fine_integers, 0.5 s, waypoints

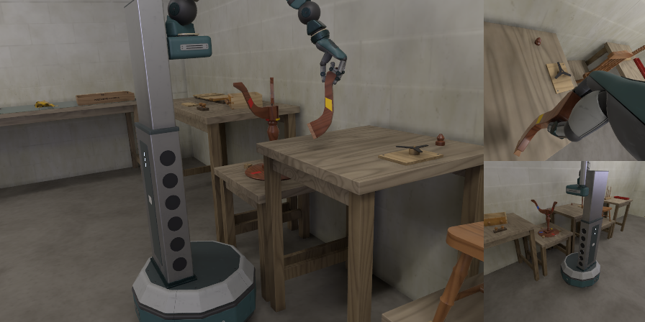R 422 -462 1061, -9 18 -98, 54 -82 -20, 16, tips 16 22 124, 15 60 125, 7 45 64. Base. Camera -468 -1550 1154, 42 87 -26, 89 -45 -6
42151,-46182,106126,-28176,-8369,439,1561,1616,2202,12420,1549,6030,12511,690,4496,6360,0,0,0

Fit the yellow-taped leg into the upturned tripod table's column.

51700,-30153,108219,-26162,-7030,43,51,1762,4234,11913,1841,4198,11803,686,4492,6381,1,0,0
